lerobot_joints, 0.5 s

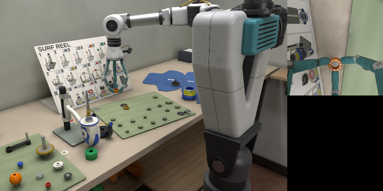R joints 95 36 -97 75 -89 83 76, 633 -157 52, 0 0 -100, -79 61 0, 23, tips 0 -18 199, 16 9 200, -15 9 200. Torso joints 300. Camera -204 550 486, 63 -67 -39, -73 -69 1
{"j1.pos": 94.6, "j2.pos": 35.7, "j3.pos": -96.8, "j4.pos": 74.7, "j5.pos": -88.5, "j6.pos": 83.5, "j7.pos": 76.4, "grip.pos": 13, "thumb_x.pos": 0.0, "thumb_y.pos": -18.0, "thumb_z.pos": 199.2, "index_x.pos": 16.0, "index_y.pos": 9.3, "index_z.pos": 199.5, "middle_x.pos": -14.7, "middle_y.pos": 8.6, "middle_z.pos": 199.6, "t1.pos": 299.8}

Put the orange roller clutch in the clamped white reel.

{"j1.pos": 100.1, "j2.pos": 31.1, "j3.pos": -95.7, "j4.pos": 86.6, "j5.pos": -85.0, "j6.pos": 87.7, "j7.pos": 99.2, "grip.pos": 5, "thumb_x.pos": 0.0, "thumb_y.pos": -10.9, "thumb_z.pos": 197.2, "index_x.pos": 6.7, "index_y.pos": 3.8, "index_z.pos": 196.3, "middle_x.pos": -6.3, "middle_y.pos": 3.4, "middle_z.pos": 196.5, "t1.pos": 299.8}
